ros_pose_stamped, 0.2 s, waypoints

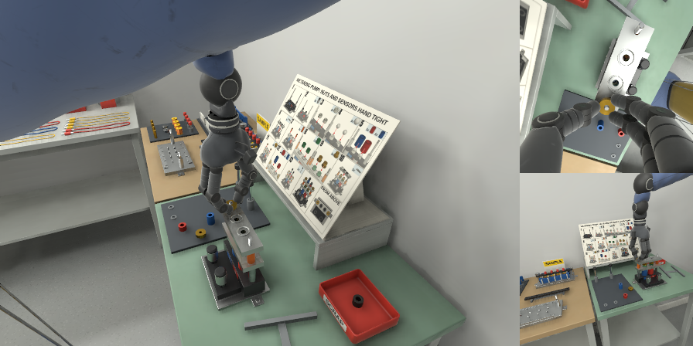R 608 -240 1021, 0 1 -100, -100 5 0, 14, tips 0 -21 177, 15 16 178, -15 15 177. Camera 284 -696 1435, 57 63 -53, 73 -68 -2
pose: {position: {x: 0.6080, y: -0.2401, z: 1.0213}, orientation: {x: -0.688, y: 0.725, z: 0.002, w: 0.004}}
gripper: {position: 0.0142}
thumb: {thumb_x: 0.0000, thumb_y: -0.0213, thumb_z: 0.1767}
index: {index_x: 0.0152, index_y: 0.0163, index_z: 0.1779}
middle: {middle_x: -0.0152, middle_y: 0.0146, middle_z: 0.1774}

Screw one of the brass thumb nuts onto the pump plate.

pose: {position: {x: 0.6059, y: -0.2413, z: 1.0212}, orientation: {x: -0.526, y: 0.850, z: 0.005, w: -0.001}}
gripper: {position: 0.0008}
thumb: {thumb_x: 0.0000, thumb_y: -0.0001, thumb_z: 0.1677}
index: {index_x: 0.0152, index_y: 0.0011, index_z: 0.1720}
middle: {middle_x: -0.0152, middle_y: 0.0021, middle_z: 0.1724}
